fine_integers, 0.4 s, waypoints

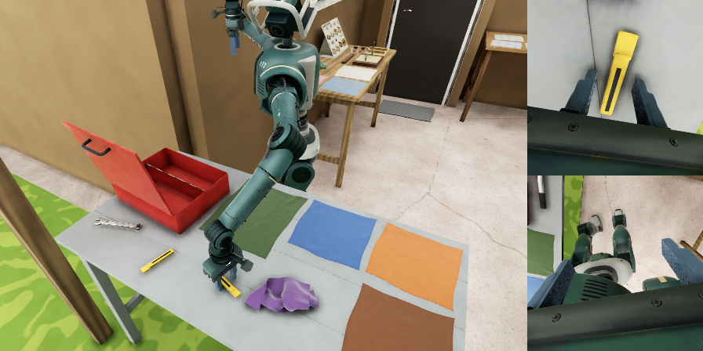R 252 -140 470, 0 0 -100, 0 -100 0, 110. L 208 711 21, 1 -1 -100, 66 76 0, 45. Base. Camera 47 1251 833, 6 -80 -60, -100 -5 -2
25182,-13981,47005,-31400,-2,3,11000,20753,71120,2118,10940,29316,-68,4500,0,0,0

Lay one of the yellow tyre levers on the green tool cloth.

25188,-13982,47013,-31403,-2,6,11000,20721,71084,1370,10748,29393,-72,4500,-1,1,5
